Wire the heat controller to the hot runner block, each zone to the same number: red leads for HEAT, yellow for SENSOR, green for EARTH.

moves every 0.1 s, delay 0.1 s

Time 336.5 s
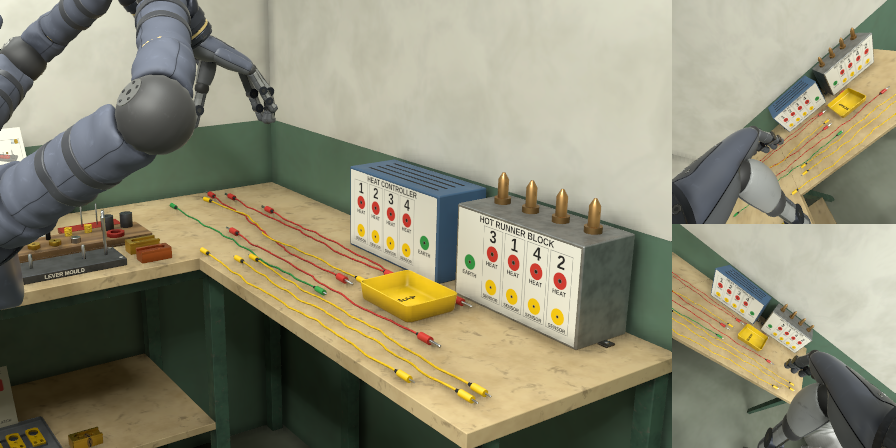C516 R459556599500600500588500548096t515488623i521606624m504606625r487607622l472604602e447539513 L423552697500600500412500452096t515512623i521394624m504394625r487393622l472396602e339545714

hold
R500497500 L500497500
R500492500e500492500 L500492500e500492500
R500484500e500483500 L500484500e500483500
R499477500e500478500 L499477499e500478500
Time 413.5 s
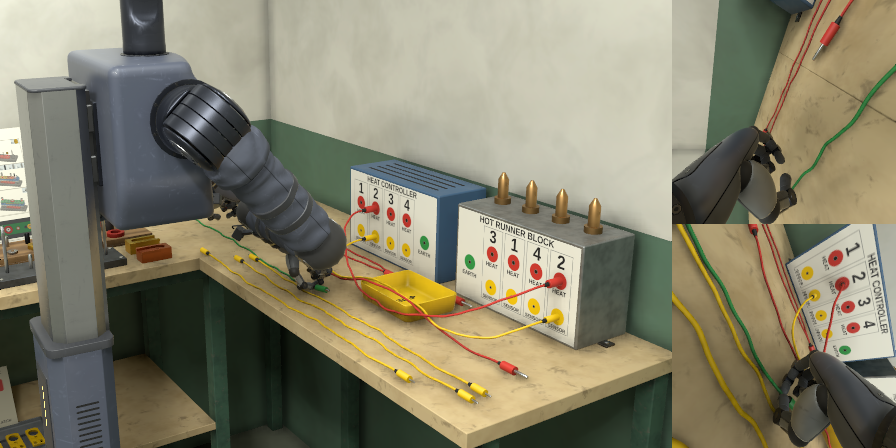C516 R489666696531590469572500570000t518537606i520551608m507544572r490540564l479539557e493615622 L427656795472586544416500446006t517468606i518437608m506457574r490460566l479461560e362625709

Rt502516491m500500497r500500497l501501497
Rm500500497r500500497
Rm500500497r500500497l500500498
R500499500m500500497r500500497l500500498
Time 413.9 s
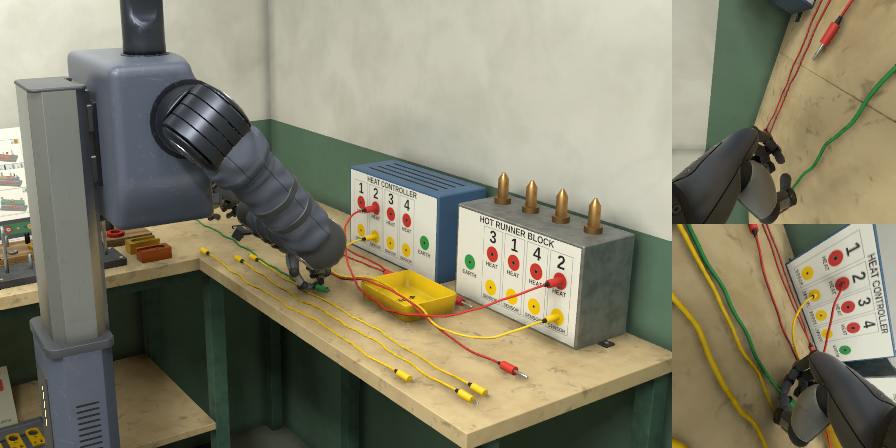C516 R489667696531590469572500570000t518537606i520551608m507544569r490540560l479540554e493615622 L427656795472586544416500446006t517468606i518437608m506457574r490460566l479461560e362625709

R500498500m500500497l500500498
R502493501500501501500m500500497r500501498l500501498
R504487502500501502500m500500497
R508477503501502505500m500501498e510491502
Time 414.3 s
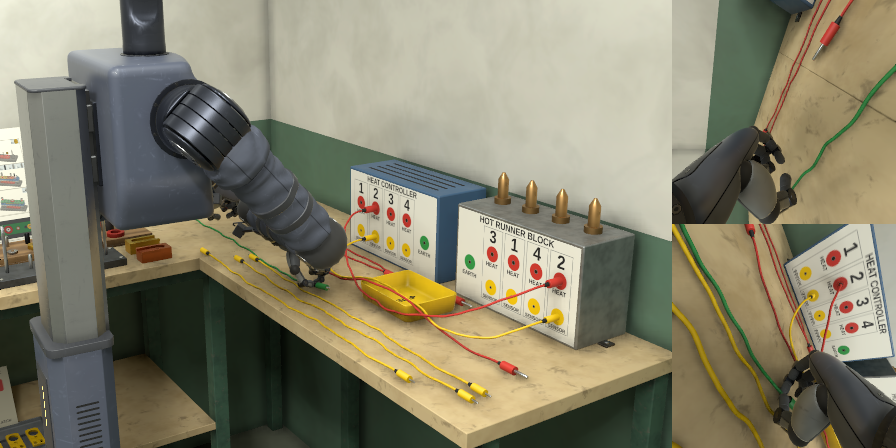C516 R490664697529590469572501569000t518537606i520551608m507544565r491540558l479540552e494615622 L427656795472586544416500446006t517468606i518437608m506457574r490460566l479461560e362625709

R512469505501504509500r499501499l500501499e519482504
R518464505501504512500m500501499e529472504
R523462501502502512500r499501499e537465498
R527467492503496511500t502518489i503484488r500502499e540468483
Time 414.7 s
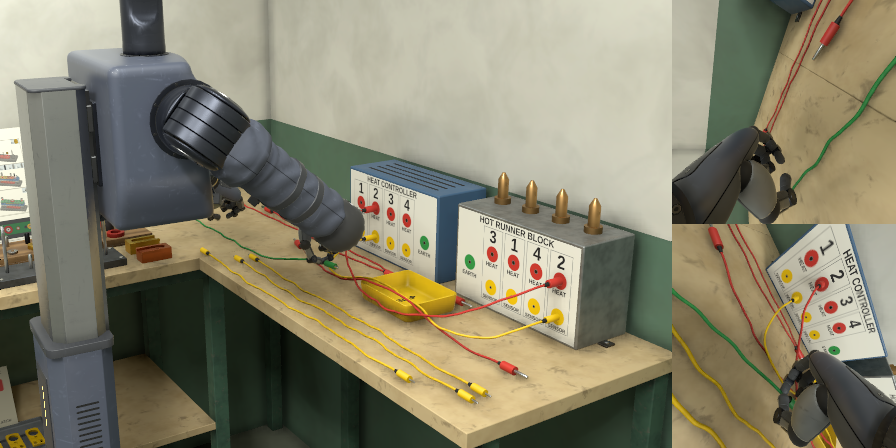C516 R495651699515594469574510566000t518537606i520551608m507545563r490541557l478542551e501608623 L427656795472586543416500446006t517468606i518437608m506457574r490460566l479461560e362625709

R530474481504490509500t502516490i503486489e538478466
R533482469505483506500t503519488i504483487e534491446
R535489461506478504500t502516490i503486489e528498431
R536493456507476502500t502518489i503484488e524494421
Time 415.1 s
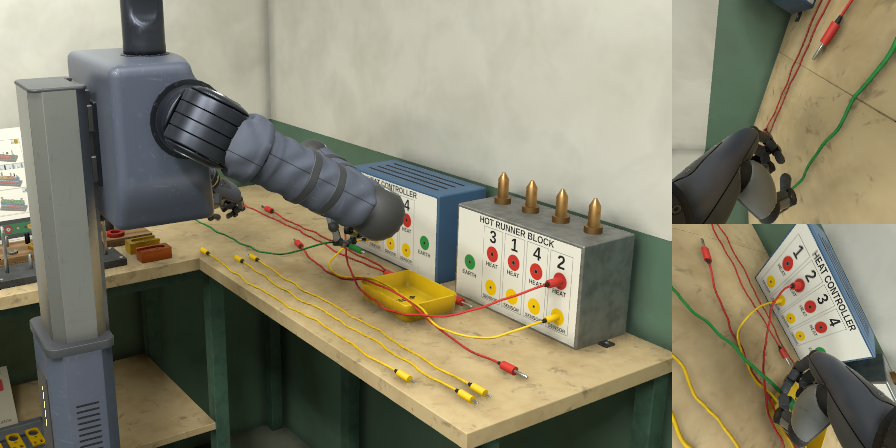C516 R510641687510597479555512582000t518537606i519551608m507545563r490543556l478542551e521598601 L427656795472586543416500446006t517468606i518437608m506457574r490460566l479461560e362625709

R536493455508475501500t503521487i505482486
R536493455507474501500t503523484i505479482
R536495455507475501500t504526481i506477479
R534498458507479498500t504526480
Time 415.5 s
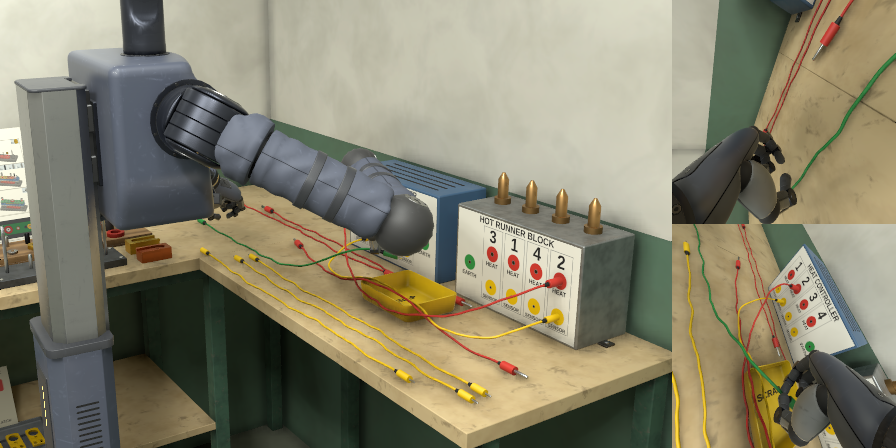C516 R524638671514599492525504597000t518538606i519551608m507545563r490543556l478542551e526593576 L427656795472586544416500446006t517468606i518437608m506457574r490460566l479461560e362625709

R529503461507484495500m500500501l500500501
R522509468507491491500t504523483i506478481r500500501
R515513474506497488500t503521486i505480484
R508514483504501488500t503517489i504484487
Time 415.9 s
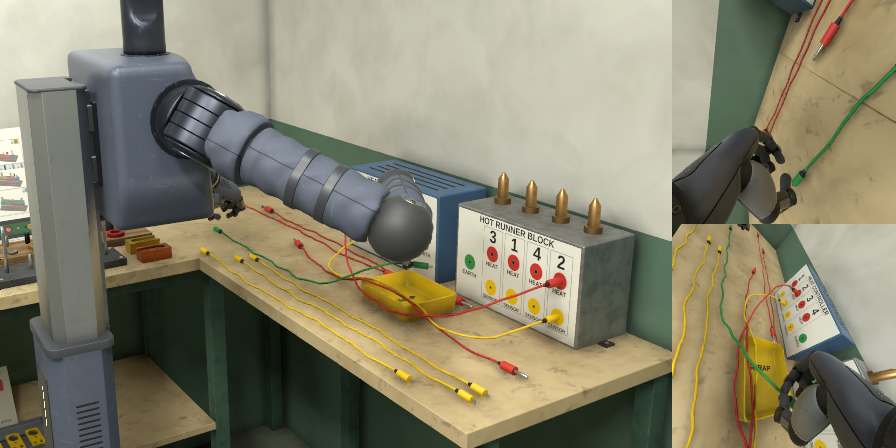C516 R536640656524597506505492600000t518538606i519551608m507545563r490543556l478542551e523587551 L427656795472586544416500446006t517468606i518437608m506457574r490460566l479461560e362625709

R504512490503503491500t502514492i503486490r500500499
R502508495502502494500
Rt502512493i503488492r499500500
Rt501509495i502491494m500499501r500500501
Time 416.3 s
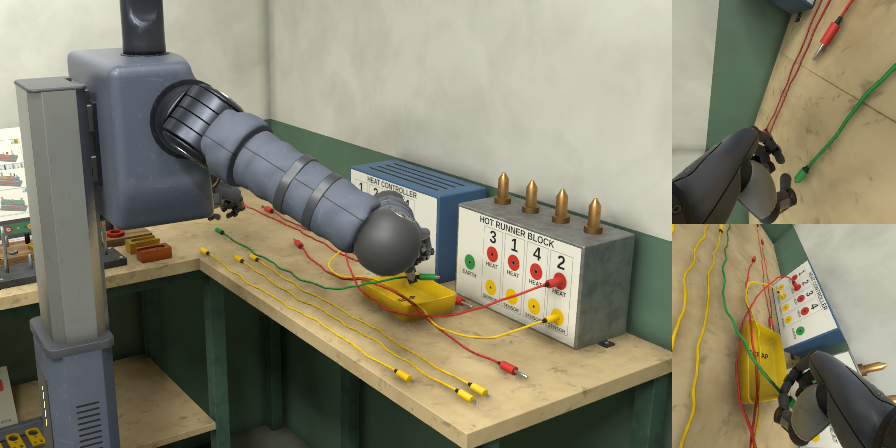C516 R539645652535593509506488599000t518538607i519551608m507545563r490543556l478542551e518590545 L427656795472586544416500446006t517468606i518437608m506457574r490460566l479461560e362625709

Rt500506497i501494496m500499503r500499502l501499502
Rt500505498i501495497m500499504r500499503l501499503
Rm500500504r500499504l501499503
Ri501494496r500499503
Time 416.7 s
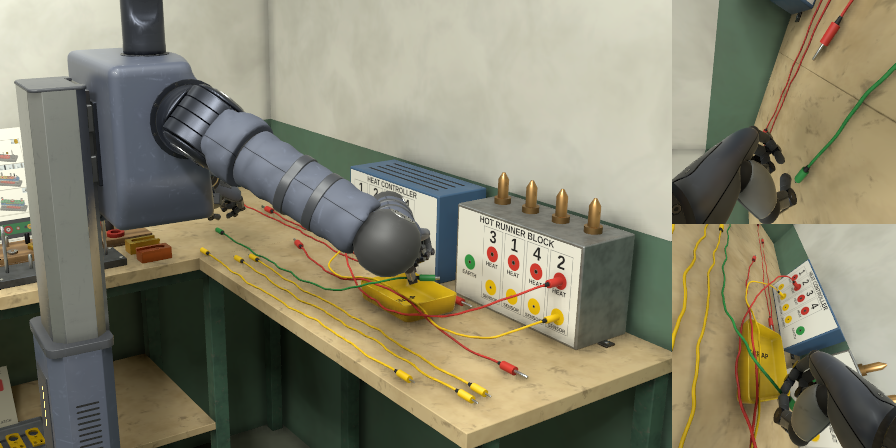C516 R539645652535593509506488599000t517537607i519552609m507544567r490542559l479541554e518590545 L427656795472586544416500446006t517468606i518437608m506457574r490460566l479461560e362625709

L500504499
Rm500500502l500499501 L501509498
L501514498
L501517498500499501500
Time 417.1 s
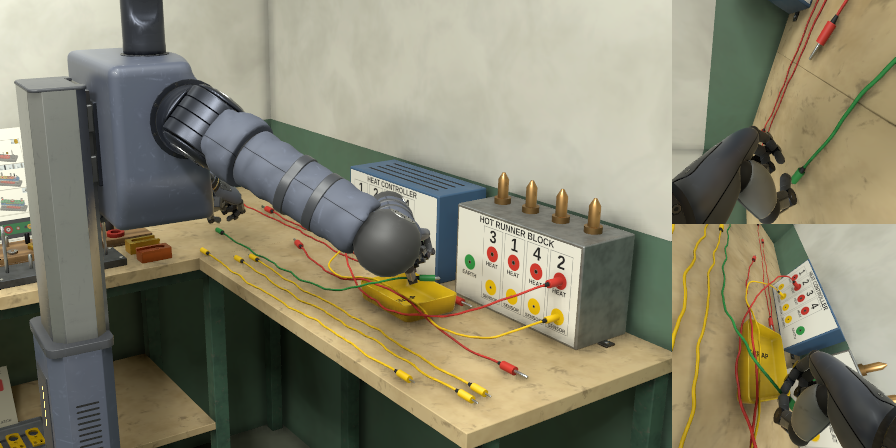C516 R539645652535593509507488599000t517537607i519552609m507544569r490541561l479540555e518590545 L428658795472586544416500446006t517468606i518437608m506457574r490460566l479461560e362625708

L501518497
L501516498
L501511499
L500506499
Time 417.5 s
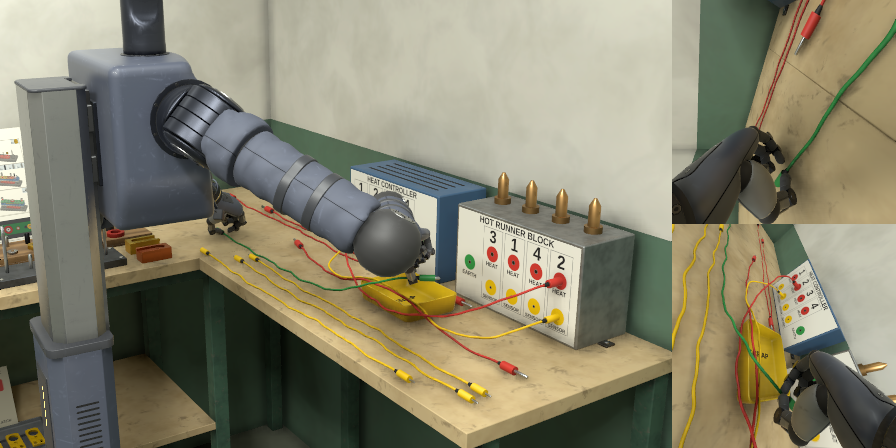C516 R539645652535593509507488599000t517537607i519552609m507544570r490541561l478539556e518590545 L428665794471586543416499446006t517468606i518437608m506457574r490460566l479461560e364627706

hold
hold
hold
hold
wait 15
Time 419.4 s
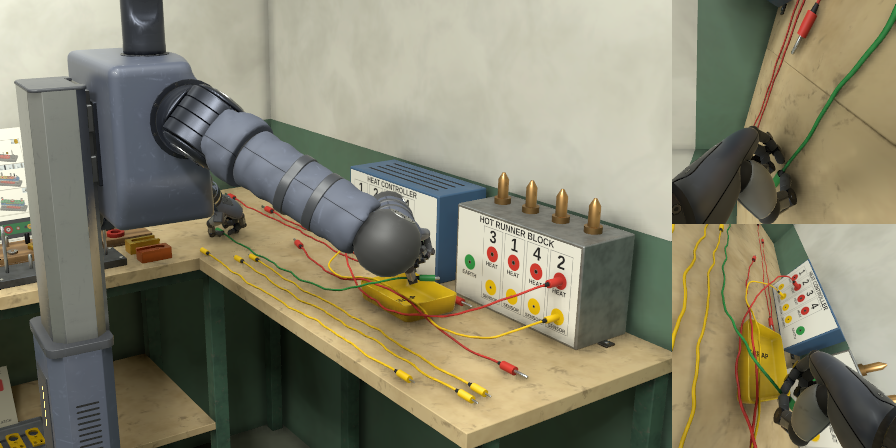C516 R539645652535593509507488599000t517537607i519552609m507544570r490541561l478539556e518590545 L428666794471585543416499446006t517468606i518437608m506457574r490460566l479461560e364627705

hold
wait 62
R501500501 Lt500497500i500503500
R502500502500499501500 Lt500496500i500505500
R503500504499498501500 Lt500496500i500505500
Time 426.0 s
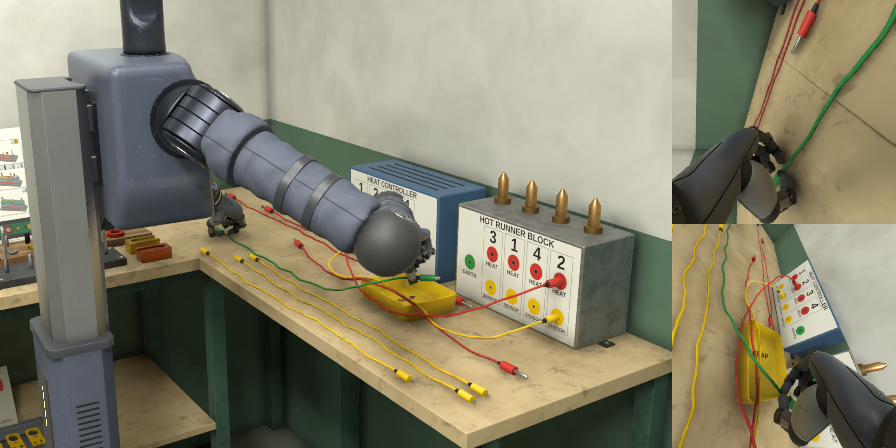C516 R539645653535593509506488599000t517537607i519552609m507544570r490541561l478539556e518590545 L428666794471585543416499446004t517467606i518439608m506457574r490460566l479461560e364627705

R504500505498497501500 Li500505500
R506501506498496502500 Li501505500
R507500507498495503500 Lt500499500i501505500
R507500508498495503500 Lt500498500i501505500
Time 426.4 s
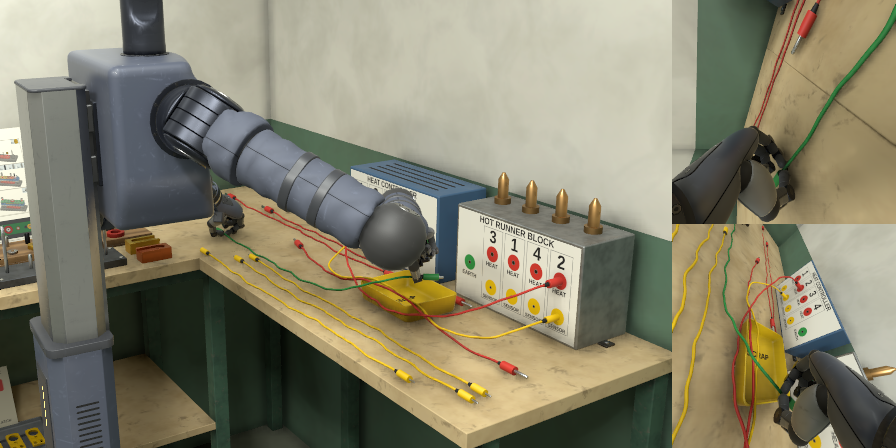C516 R541645655532594509502490600000t517537607i519552609m507544570r490541561l478539556e521589547 L428666794471585543416499446000t517463606i519445608m506457574r490460566l479461560e364627705

R507500508497495502500 L500498500t500497500i500501500
R507501508497495502500e509492512 L502495498500501500500t501495497i501507496
R507500508498495502500e509490512 L504490494500503499500t502482488i503518487m500500497r500500498l500500498
R507500508498495502500e507493512 L508483487500505499500t503480485i505521484r500500497l501500497
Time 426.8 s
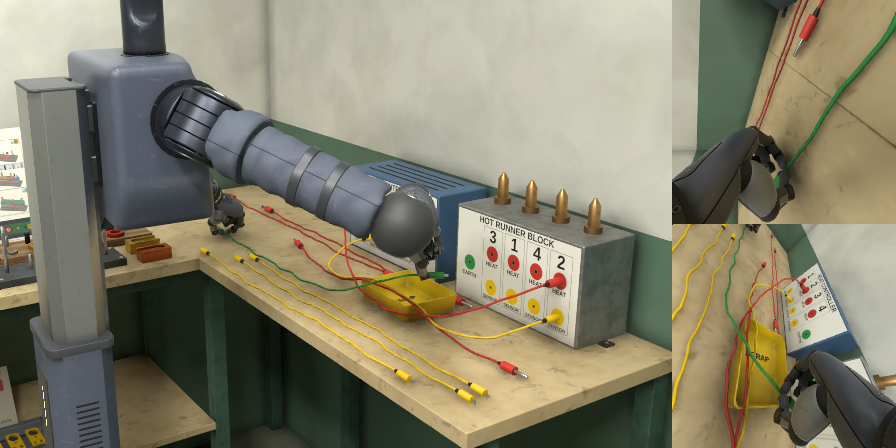C516 R544645658528596507494494600000t517537607i519552609m507544570r490541561l478539556e524586553 L429665793472586544415500447000t518463607i519446609m506457574r490460566l479461560e364627706

R507500507498495502500 L513476480499507499500t502484489i503516488m500500497r500500497
R507501508498496503500 L519473472499510498500t502484490m500500497r500500497l501499497
R507501508497496503500 L523472466498512498500m500500497r500500497
R507501508497495502500 L526475461498514498500t502482488i503518487m500500497r500500497l500500498e496498501
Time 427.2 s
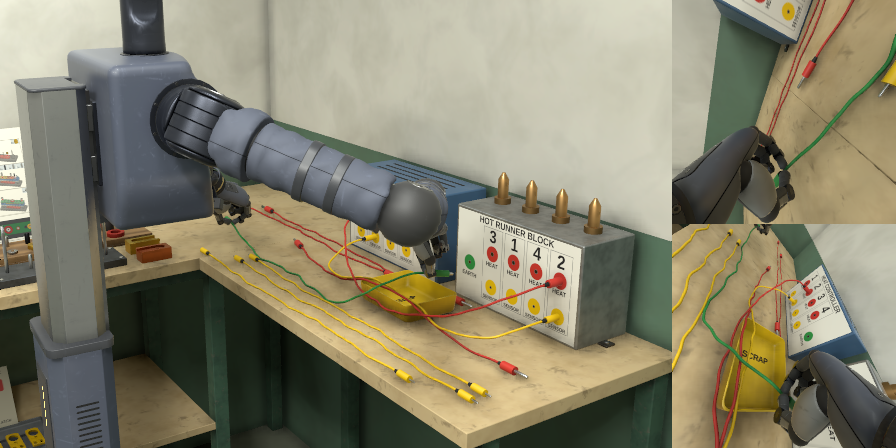C516 R547646662524597506488497599000t517537607i519552609m507544570r490541561l478539556e527584558 L436655783480586546410501457000t517463607i519447609m506456570r490460562l479460556e361625706

R507500508498495502500 L529478459498515498500t503479485i504520484m500500497r500500497l500500498
R507500508498495502500 L532483456498515497500t504476483i505523482m500500497l500500498
R508500507498495502500 L534487454498515497500t505474480i506525478m500500497r500499497l500499498
R507501507498495502500t501506497r500500501 L535490453498516497500t505474479i506524478m500500497l500499498
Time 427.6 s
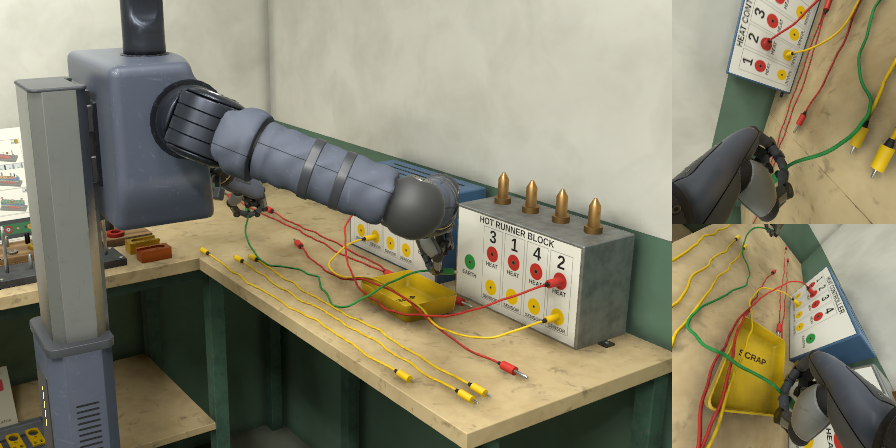C516 R550646666521598504479501598000t517537607i519552609m507544570r490541561l478539556e529583565 L451645763495588547402504481000t517461606i520450607m506456565r490460558l479460553e360625706

R506501507499496502500 L535491453498516497500t504476483i505521482m500499498
R505500506501496501500 L535492453497516497500t504479485i505519484r500498499l500499499
R504500504502496500500 L536491453497516497500t503481487i504518486m500499500l500499500e520508503
R503500503504496500500 L536491453498516497500t503483489i504516488m500500502r500499501l500500501e524509503
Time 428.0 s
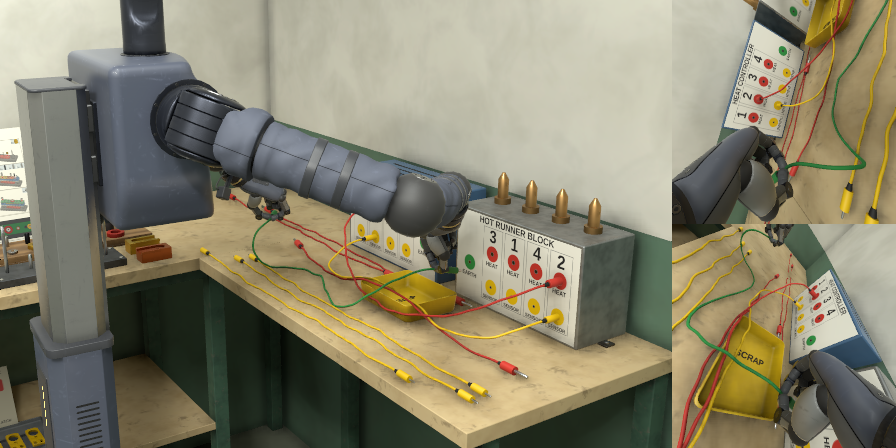C516 R552646668519598505473500596000t517537607i519552609m507544570r490541562l478539556e530583569 L465642745507589544400507502000t517460606i519450608m506456563r490458557l478459551e364626708

R502500502505496499500 L536491453498516497500t503486492i503513491r500500502e526509503
R502500501505496499500 L536492454498516497500t502489494i502511493m500500502l501501502e529508504
R502500501505496499500 L537493455498517497500t502492496i502508495m500500502r500500502e532507504
R502500501506496499500 L540496459497518497500t501493496i501507495m500500502l501501502e535506505
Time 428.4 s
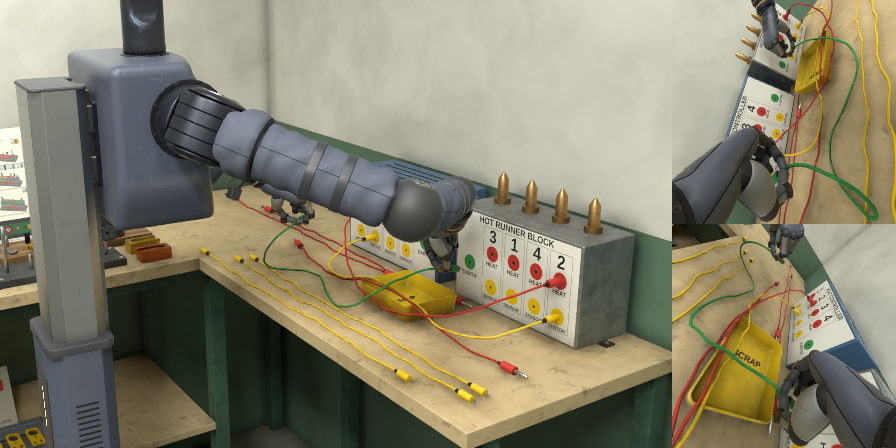C516 R553646669519597513468494594000t517537607i519552609m507544570r490541562l478539556e529585568 L482638724521590539404512525000t517461606i519450608m507456565r490458558l479459553e376630709

R502501502506496499500 L543498463497519497500t502492496i502508495m500501503r500501502e537503507
R503500502506496499500 L547502468497521496500t502491495i501508494e540500510
R502501502505496500500 L550505473497522496500i499509494l500500501e541498511
R502500502505496500500 L551507478497521496500t502490494i502510493e542495511
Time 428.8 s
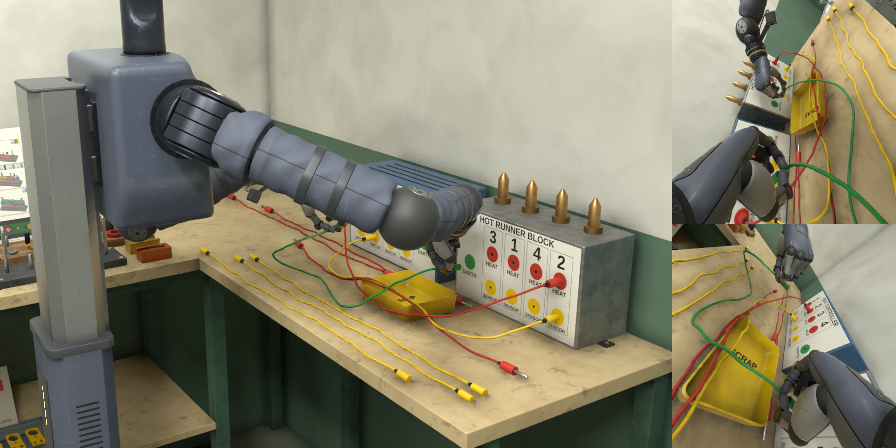C516 R554646670519596522462486591000t517537607i519552609m507544570r490541562l478539556e527588567 L502638709535590527416517552000t516461607i519449608m507457568r491459561l479460555e392632713

R501500502506496499500 L549508483497520496500t503489494e542492510
R502501501506496499500 L545509489497518496500i501510493e539491508
R502500501505496499500 L541510495497514497500t503488493i502511492
R501500502505496499500 L534511501498510498500t503487493
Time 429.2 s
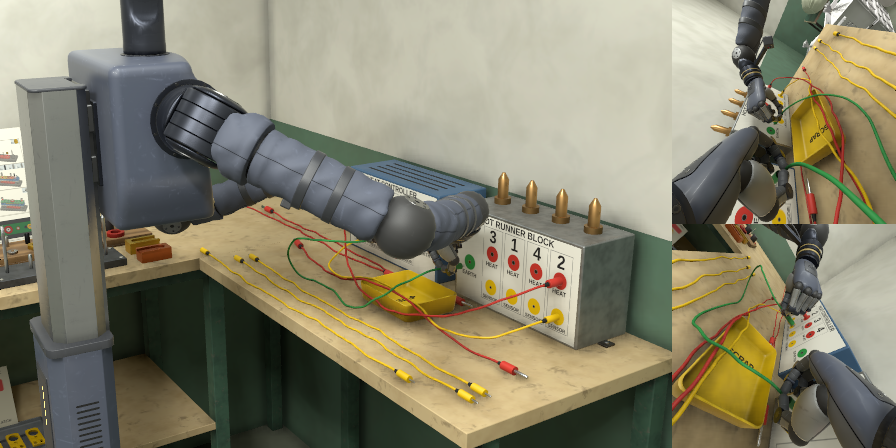C516 R555647671518593531456479588000t517537607i519552609m507544570r490541562l478539556e526591567 L523642701545588513435523573000t516461607i520449608m507457569r490459561l479460555e411629717

R502500502505497499500 L528510505499508498500i503512491
R501501501503497500500 L521508505499506498500t503486492
R500500501502498500500 L514505504i503513490
L507503502500501499500t503485491m500500499l500500499
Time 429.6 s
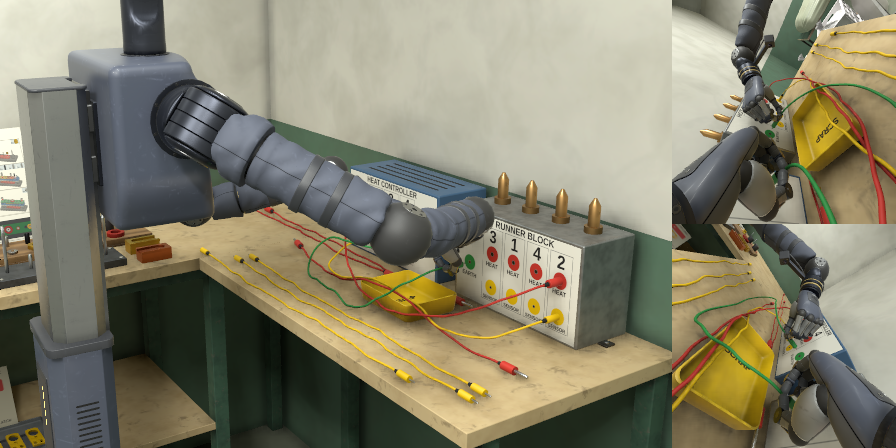C516 R555647672517591537452475584000t517537607i519552609m507544570r490541562l478539556e525594567 L534646703548588506444525579000t516461606i519449608m507457569r490459561l479460555e422625718

Li503514490m500499498r499499499
R500499500 L500500500t503484490i503515489m500500497r499499498l500499498
Lm500500497r500499497l501499498
Lm500500497l501499498
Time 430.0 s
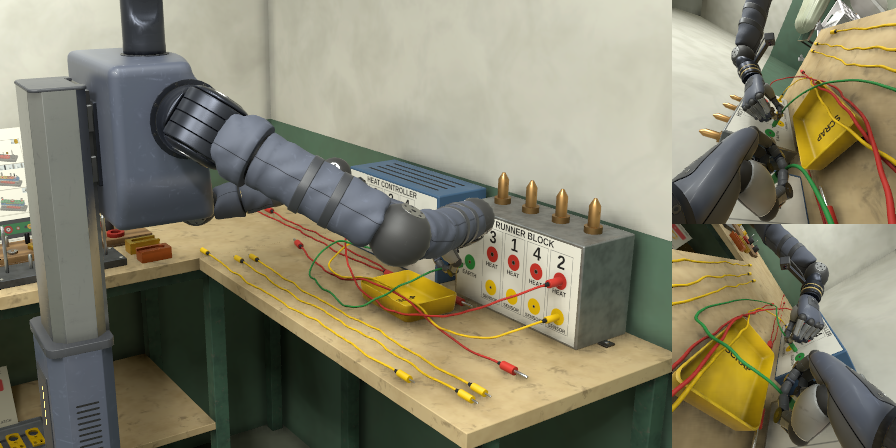C516 R555647672517591538452474584000t517537607i519552609m507544570r490541562l478539556e524594567 L535647703548587506444525579000t516461606i520450608m507456566r490458559l478459553e424624718

Lr500499497l500499498
Lm500499498
hold
Ll500500499
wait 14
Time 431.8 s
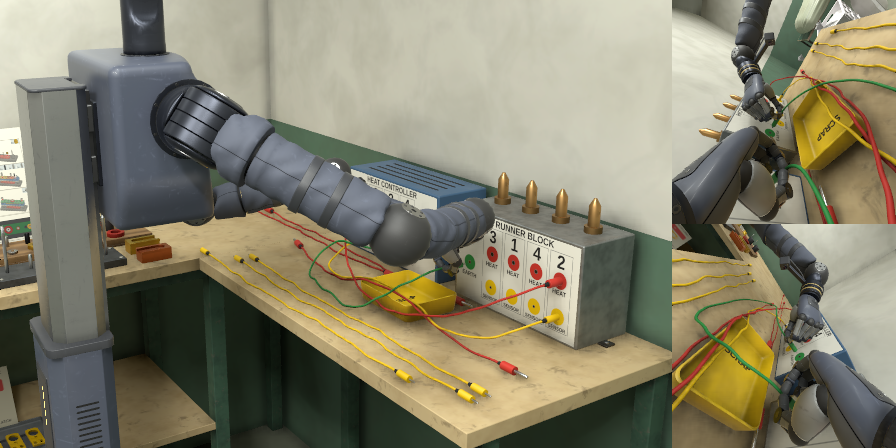C516 R555647672517591538452474584000t517537607i519552609m507544570r490541562l478539556e524594567 L535647703548587506444525579000t516461606i520450608m507455563r490457556l478458551e424624718

hold
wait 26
R501500502501498500500 L502500501500498500500
R503500504501497499500 L504501502499497500500
R505501505500497499500 L506501504499496501500
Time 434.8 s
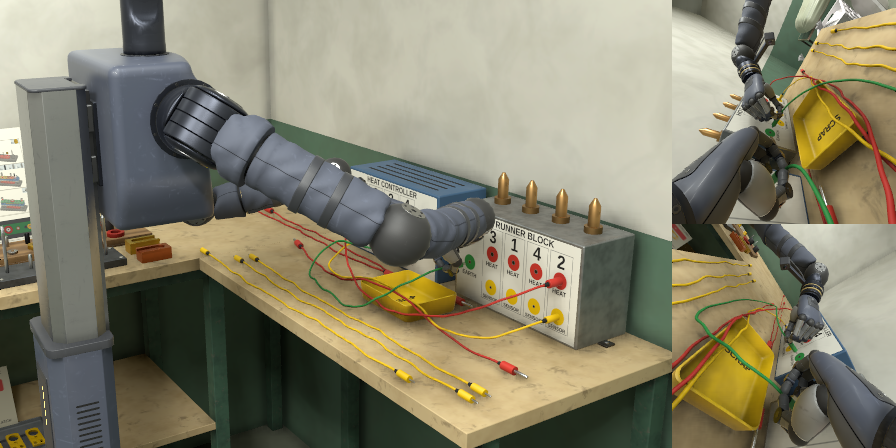C516 R556647673517591539451474583000t517537607i519552609m507544570r490541562l478539556e524595568 L536647703548587507443525578000t516461606i520450608m507455563r490457556l478458551e424624718

R507500506500498500500 L508501505500495501500
R508500506500499500500 L508501505
R507500504e503497509 L506500504
R505500503e503496506 L505499503
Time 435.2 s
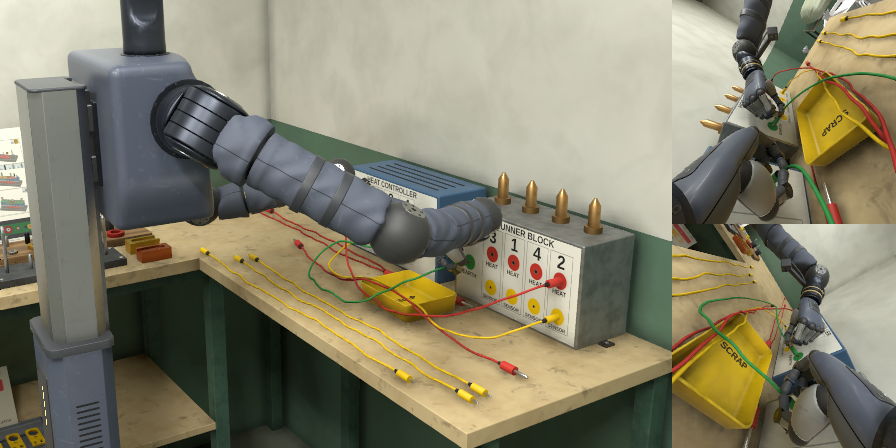C516 R559647675516590539448474581000t517537607i519552609m507544570r490541562l478539556e525595573 L539647705547588509439525575000t516461606i520450608m507455563r490457556l478458551e427624717

R504499502 L504500502
Ri501493496 L503500502t504481488i504517486
R503500502500500500500i501494496 Lt504478485i504520483
Lt505476482i505522480
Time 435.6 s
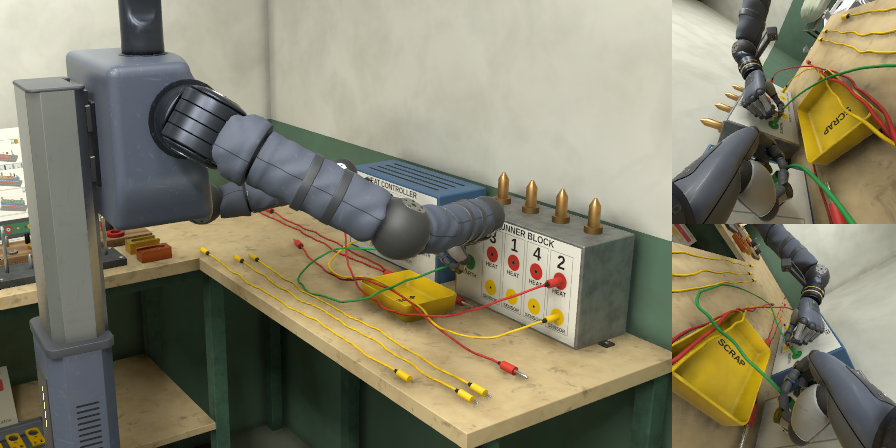C516 R559647676516590539448474581000t518537607i519552609m507544570r490541562l478539556e525594574 L540647705547588509439525575000t517461606i520450608m507455563r490457556l478458551e428623717

Rt501507497i502493496 Lt506473479i506524477
Rt501508496i502492495 Lt506472478i506524476
Lt505474481i505523479
Rt500509495i499492494 Lt505477483i505521481m500500501r500500501l501500501
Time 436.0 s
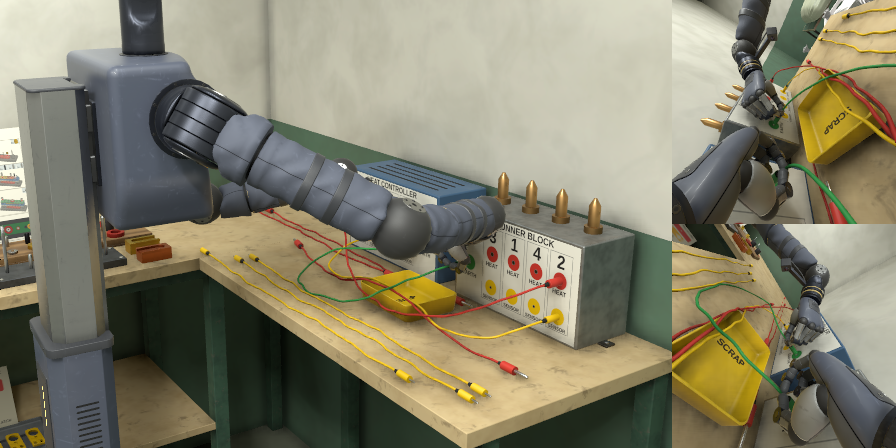C516 R560647676516590539448474581000t519537607i522551609m507544570r490541562l478539556e525594574 L540647706547588509439525575000t517460606i520450608m507455563r490457556l478458551e428623717

Ri498492494m499500499r500500499 Lt504480486i504519484
R502501501500500499500t500510495i499491494m500500498l501501499 L503500503t504482488i504517486m500500502r500500502l501501502
R506501502501501498500t501508496i502492495r500500498 L506500504t503485490i503515489m500500502r500501502
R510501505502501497500t500505498i501494497r500500499 L509501506t502487493i502512492m500501503r500501502l500501502
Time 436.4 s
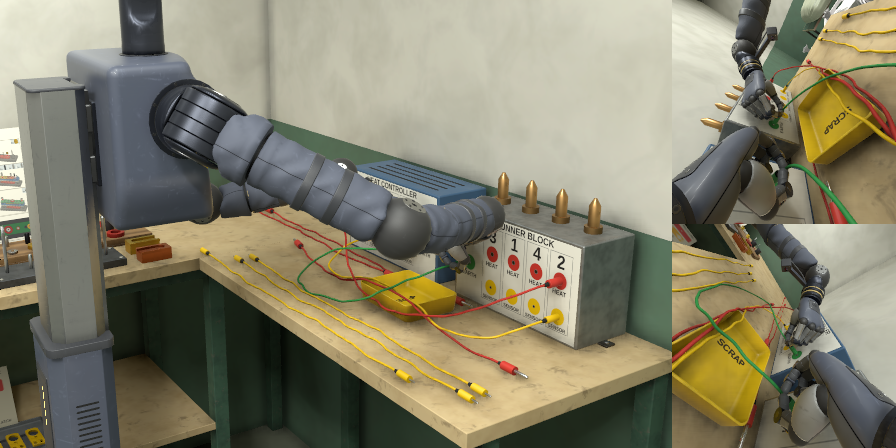C516 R559647676517590539448474581000t517538607i519552608m506544569r490541562l479540556e525594574 L540647706547588509439525575000t517460606i520450608m507455564r490457557l479459552e428623717

R514501507503502496500m500500501r500500501l500500501 L513501509t502490495i502509494m500501503r500501502
R515502508503502495500m499500502 L515502511t501493497i501506496m500501503r500501502l500500502
R515502508503502496500r500500502 L514502511t501495498i500504497m500500503r500501502l501500502
R513500507t500507497i501494496l500500501 L512501511r500500502l501501502
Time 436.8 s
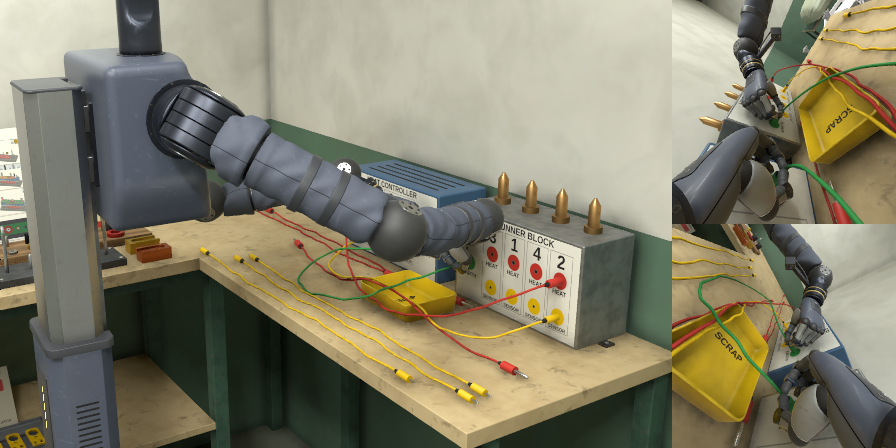C516 R561647677522588542447474581000t518537607i519552608m507544569r490541562l479540556e525596575 L541647706547588508440525576000t517461606i520451607m507457568r490459560l478460554e430622717

R510500505501501499500t499508497i501493495 L510501509
R506501503i502492495 L507500507
R502500501t498509496i502491494 L503500505i501505498m500500501r500500501l500500501
R500500500 L502500504
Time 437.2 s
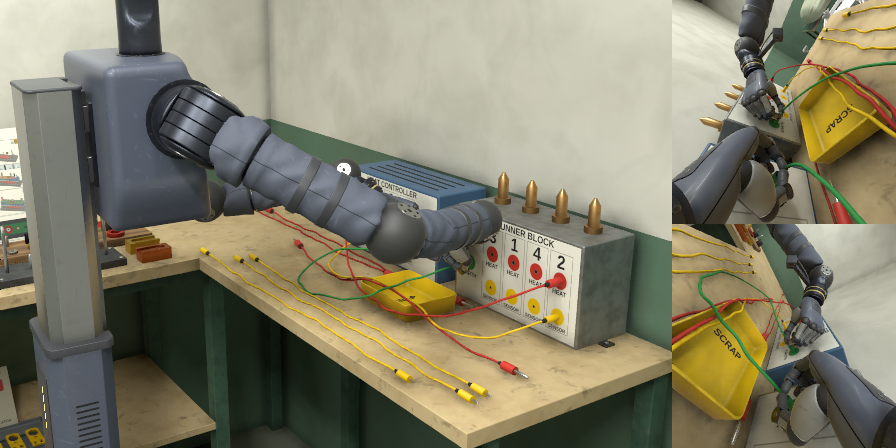C516 R562647677524587544447474581000t520537606i519553609m506544570r490541563l478540557e524596574 L541647706547588508440525575000t516462606i519450607m507456569r490459562l479461556e430622717

Rt498510495i500490493r500500499 L502500504i501505497
Rl501500499 Li501506497
Rt499511495i501489493 Lt502492497i501506496
Rt499511494i501488492m500500499 Li501507496
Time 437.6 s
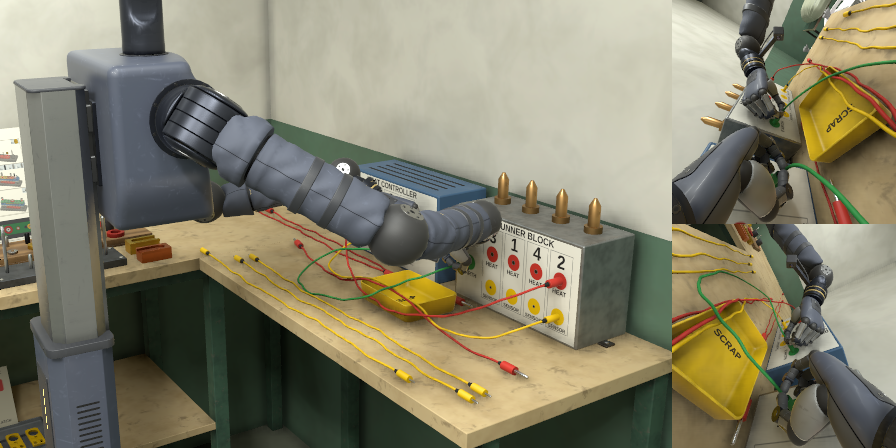C516 R561647677524587543448474581000t520537606i520552609m506544570r490541562l479540556e524596573 L541647706547588509439525575000t516462606i519450608m507456570r490459563l479460557e429623717

Rt499509495i501490493m500499500 Lt502494497i501505496
Rt498503497i500499496m500500502r500500502l500500502 L502500502t501499499i499498498m499500502r500500502l500500501
Rt498496500i499507498m500500504 L501501501t501505500i499491500m499500504l500500502
Rt497494500i498510499m500500504 L500500501t501507500i499489500r500500502
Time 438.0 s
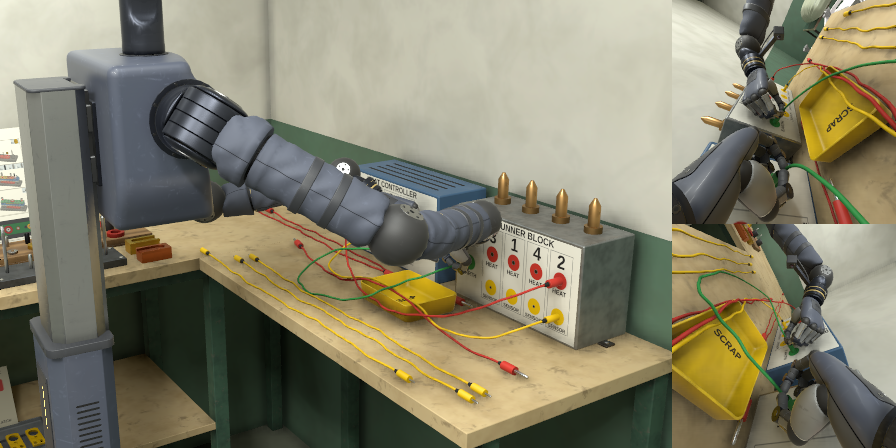C516 R561647677524587543448474581000t520537606i520553609m506544570r490541562l479540556e524596573 L541647707547588509439525575000t517462606i520449608m506456571r490459563l479460557e429623717

R500497500t497494501i498509500r500500502l500500502 L498498500t501507501i498490500m500500502r500500502
R498496499t499497501i499504501 L497497499i499495500r500501501l500500501
R496489495501500498500 L495492499500499500500t500501500i499499500r500501501
R494481490502499495500r500499501l500499501 L493486500500497500500
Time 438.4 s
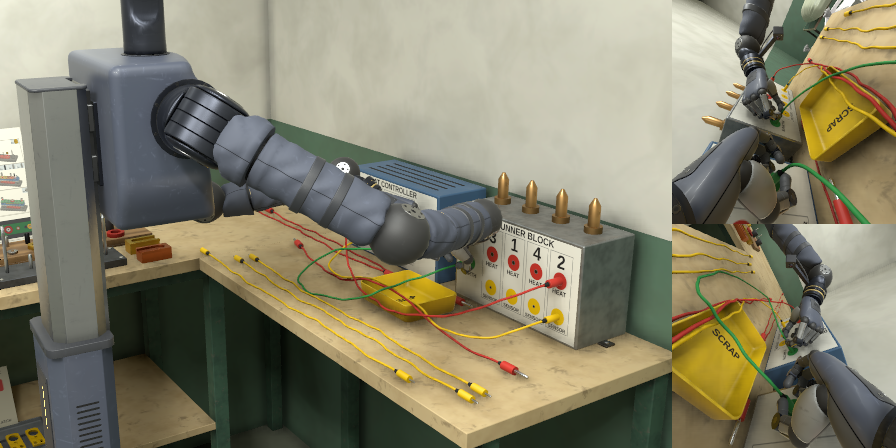C516 R562646677524587544448474581006t517532606i518563608m506543574r490541565l479540559e524596572 L541647707547588509439525575007t517469606i518437607m506457574r490459566l478461559e428623718

R493476482504499492500 L489479502500495501500t500499500
R493474475505501490500e496487460 L485474504501493501500
R492479466504505490500 L480474506501489502500
R491487458502510491500 L475478508501486503500e484507499
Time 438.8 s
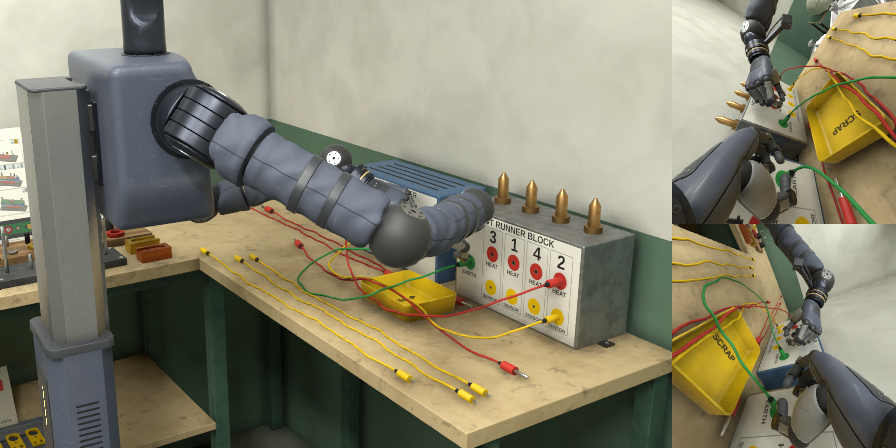C516 R559635669536580548445476580007t517531607i518562608m506543574r490540566l479539560e523590554 L535637708545588514432524569006t517468606i518437608m506457574r490460566l478461559e423623720

R491497456501514494500 L473487509501486503500
R493505459500515496500 L474496508501487502500
R494509463500515498500 L475502508501487502500
R494511464500516499500e477501470 L475505509501486503500
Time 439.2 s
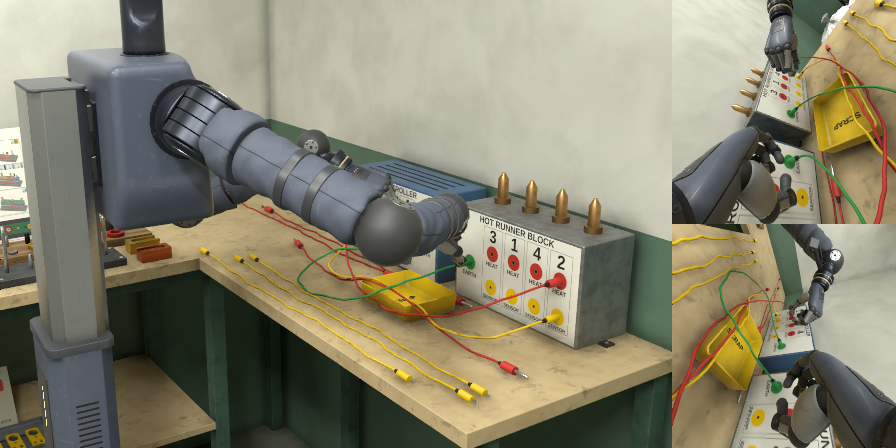C516 R557634652550576541458479589007t517531607i518562608m506543574r490540566l479539560e518584539 L525632711539589522420521556006t517468606i518437608m506457574r490460566l478461559e417626719

R494512462499517499500e469513470 L473508509502486503500
R495512459499517499500e465516472 L471509508502485503500
R496511458499517498500e464514474 L469510508502485503500
R495512459499518498500 L470510509502485503500
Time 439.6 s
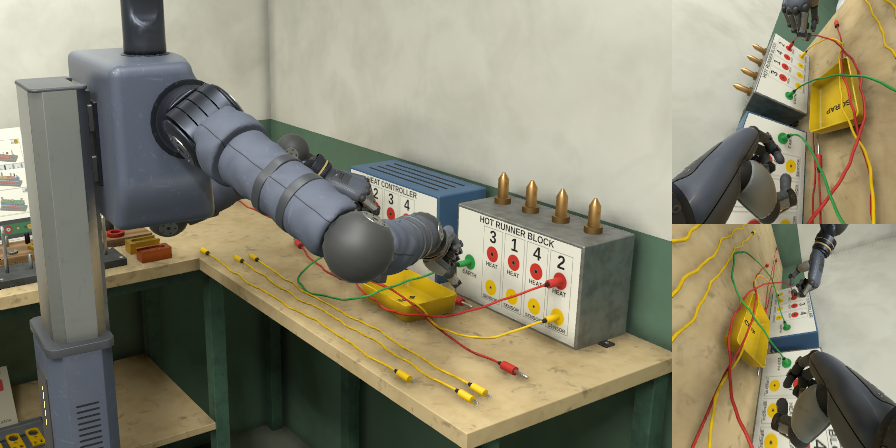C516 R555638635560575528480480596006t517531607i518562608m506543574r490540566l479539560e506587526 L513635716530590531409517538006t517468606i518437608m506457574r490460566l478461559e407630715

R495512459499518498500 L471510510501484503500
R495513458499519498500 L469510510501484503500
R495514456499520498500 L468511510502483503500
R495515452499521498500 L465512511502482504500
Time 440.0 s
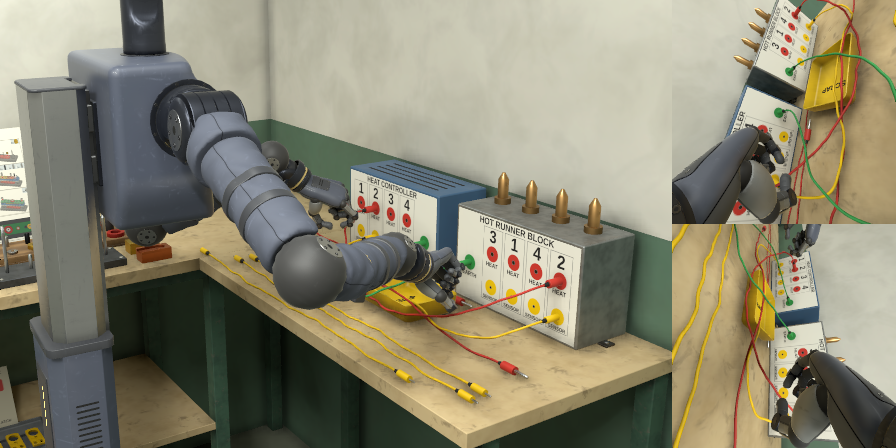C516 R553643616567574510505481598006t517531607i518562608m506543574r490540566l479539560e490592517 L499640720518591538402513516006t517468606i518437608m506457574r490460566l478461559e397634709

R495516448498523498500 L462512511502480504500
R496516450498525499500 L460513513502479504500
R498515458499526502500 L459514514502478504500
R501513469500527505500 L459515514503479504500
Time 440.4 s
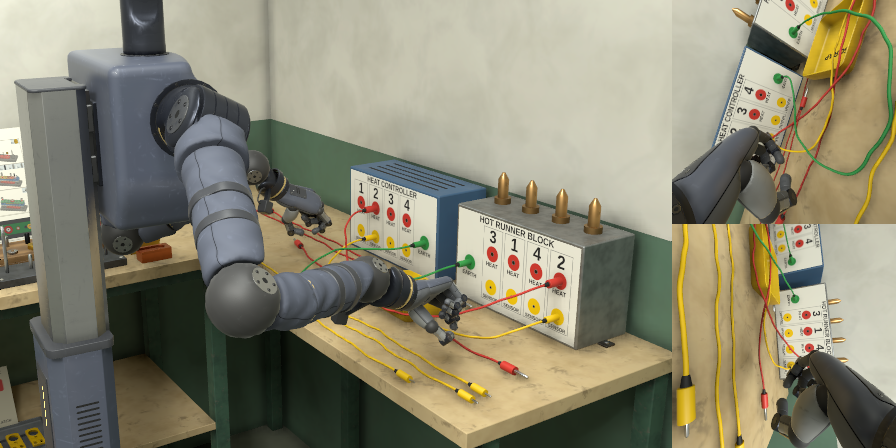C516 R552649594568572487537482591006t517531607i518562608m506543574r490540566l479539560e469600513 L482645725501590543401507487006t517468606i518437608m506457574r490460566l478461559e386635700

R506511482500527507500 L461514515503479504500
R509510492501527510500 L465514517502479505500
R510509498502528511500 L470514520502479505500
R510507501502526511500 L476514521502481504500
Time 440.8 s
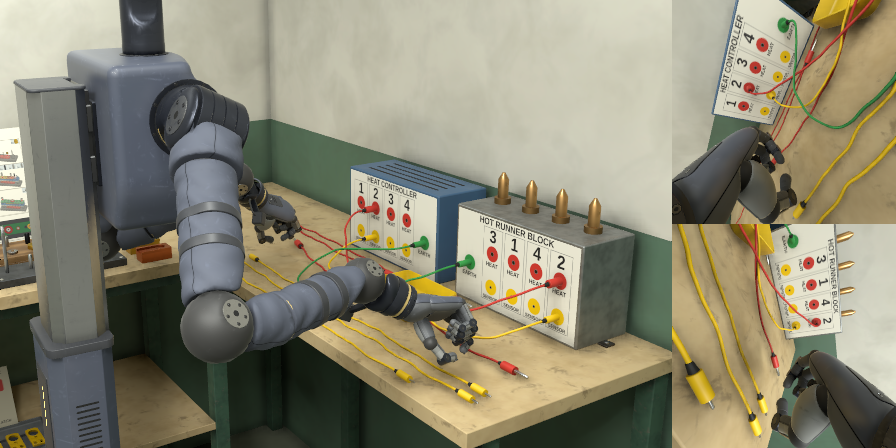C516 R553654583547580462574488566006t517531607i518562608m506543574r490540566l479539560e464616526 L463651732480588543412502453006t517468606i518437608m506457574r490460566l478461559e377635689

R509505502501523510500 L483512520502483503500
R507504501501518508500 L488510517501487502500e505501502
R505503500501512506500 L493506512501491502500e504501505
R503502499501507503500 L496503507501495501500
